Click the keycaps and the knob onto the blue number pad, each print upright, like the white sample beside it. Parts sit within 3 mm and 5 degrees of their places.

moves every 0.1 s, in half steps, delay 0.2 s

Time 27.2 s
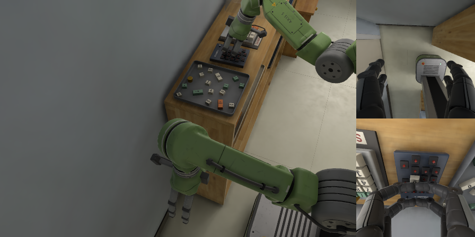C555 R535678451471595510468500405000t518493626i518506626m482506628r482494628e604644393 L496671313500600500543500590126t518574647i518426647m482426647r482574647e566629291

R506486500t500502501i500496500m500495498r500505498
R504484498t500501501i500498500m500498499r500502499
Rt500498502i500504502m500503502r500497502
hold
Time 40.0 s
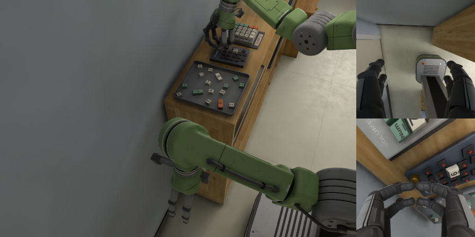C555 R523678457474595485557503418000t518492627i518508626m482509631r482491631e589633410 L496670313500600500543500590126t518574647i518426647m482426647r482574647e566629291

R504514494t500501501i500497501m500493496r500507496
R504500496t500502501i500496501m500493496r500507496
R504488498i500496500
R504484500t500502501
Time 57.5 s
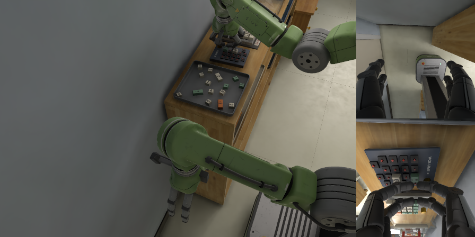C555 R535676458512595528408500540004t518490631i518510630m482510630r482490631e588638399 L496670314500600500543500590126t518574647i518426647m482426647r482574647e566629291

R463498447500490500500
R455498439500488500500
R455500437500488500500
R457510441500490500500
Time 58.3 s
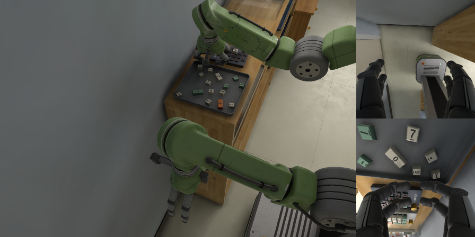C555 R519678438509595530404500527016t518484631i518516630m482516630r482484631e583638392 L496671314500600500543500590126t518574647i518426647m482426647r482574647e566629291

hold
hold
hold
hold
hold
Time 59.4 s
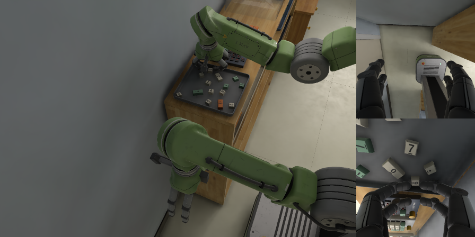C555 R518682435508595529403500526016t518484631i518516630m482516630r482484631e583640390 L496670314500600500543500590126t518574647i518426647m482426647r482574647e566629291

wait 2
Rt500506500i500495500m500495500r500505500
hold
Rt500505500r500505500
R504500500t500499499i500500499m500495500r500505499
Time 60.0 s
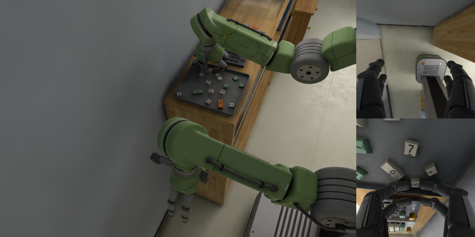C555 R518683436508595529403500526014t518485631i518515630m482515630r482485631e583640390 L496670314500600500543500590126t518574647i518426647m482426647r482574647e566629291

Rm500495500r500505500
Rr500505500
Rm500495500r500505500
Rt500502500i500497499m500498499r500502499
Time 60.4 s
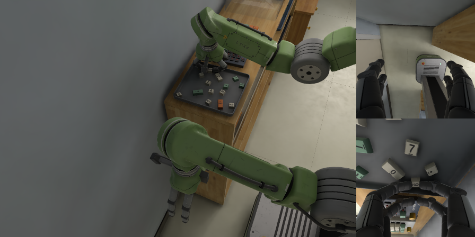C555 R518683436508595529403500526012t518486630i518514630m482508630r482492631e583640390 L496671314500600500543500590126t518574647i518426647m482426647r482574647e566629291

Rt500504499i500496499m500497498r500502498
Ri500495499r500503498
R502498500i500495498m500497498r500503498
R500494500
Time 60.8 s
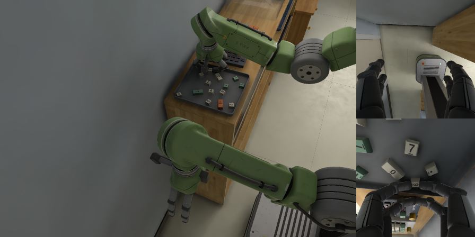C555 R518683436508595529403500526011t518487631i518514631m482506630r482493630e583640390 L496670314500600500543500590126t518574647i518426647m482426647r482574647e566629291

hold
R502494500
hold
hold
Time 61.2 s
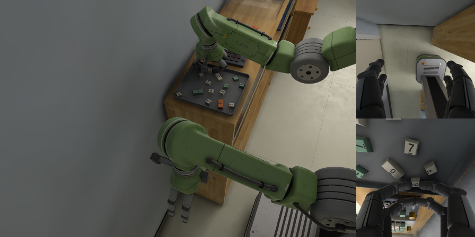C555 R518682436508595529403500526011t518487631i518514631m482506630r482493630e583640390 L496671314500600500543500590126t518574647i518426647m482426647r482574647e566629291

hold
R502492500
R502482500
R510470508500502500500
R520464518500504500500
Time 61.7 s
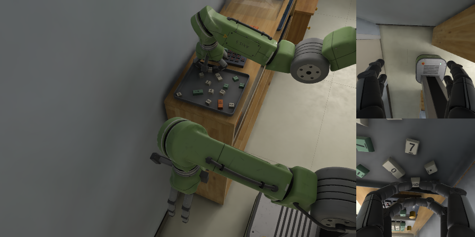C555 R518681436508595529403500526011t518487631i518514631m482506630r482493630e583639391 L496671314500600500543500590126t518574647i518426647m482426647r482574647e566629291

R537468533502506500500
R551478545502510500500
R559488553500512500500
R559494555502512500500
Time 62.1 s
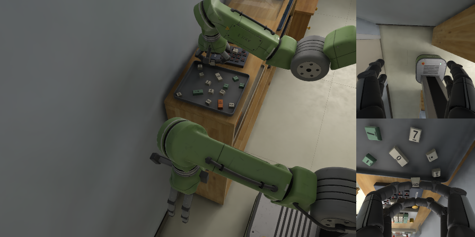C555 R523675441509595530404500529011t518487631i518514631m482506630r482493630e585639392 L496671314500600500543500590126t518574647i518426647m482426647r482574647e566629291

R555500553502510500500
R549500545502508500500
R537498531500506498500
R522496518500504498500
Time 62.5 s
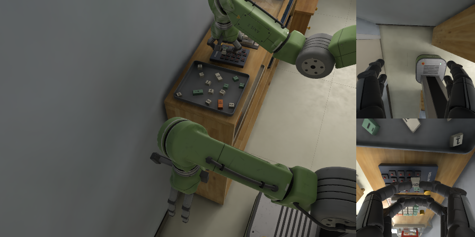C555 R533674451510595529407499536011t518487631i518514631m482506630r482493630e589640395 L496670314500600500543500590126t518574647i518426647m482426647r482574647e566629291

R510496508502504500500
R504498502502502500500
hold
hold
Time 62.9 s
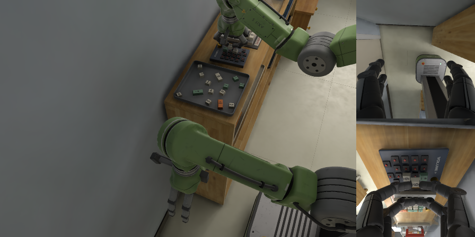C555 R539673456512595529408499540011t518487631i518514631m482506630r482493630e591640396 L496670314500600500543500590126t518574647i518426647m482426647r482574647e566629291

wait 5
R502508500
R502516500500498500500
R504516498
R502510498
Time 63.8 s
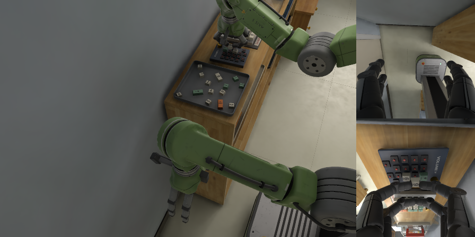C555 R539675456512595530408500539011t518487631i518514631m482506630r482493630e591640396 L496670314500600500543500590126t518574647i518426647m482426647r482574647e566629291

R502508498
hold
R502502500
hold
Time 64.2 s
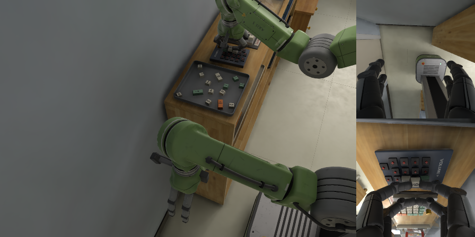C555 R539677456512595530408500539011t518487631i518514631m482506630r482493630e592641396 L496670314500600500543500590126t518574647i518426647m482426647r482574647e566629291

hold
Rt500502499i500497499m500499499r500501499
Rt500501500i500499500m500499500r500501500
Rt500499500i500501500m500501500r500499500
Rt500498500i500502500m500502500r500498500
Rt500497500i500503500m500503500r500497500
R502500498t500496501i500504501m500503500r500497500
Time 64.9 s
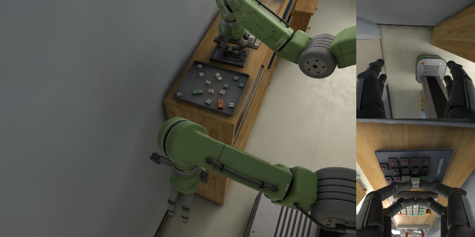C555 R539677456512595529408499539012t518487631i518514631m482507630r482493631e592641396 L496670314500600500543500590126t518574647i518426647m482426647r482574647e566629291

R502496498498500500500t500495501i500506501m500503500r500497500
R502492498t500495501i500506501
R502492500
R502494500t500502500i500499500m500505500r500495500
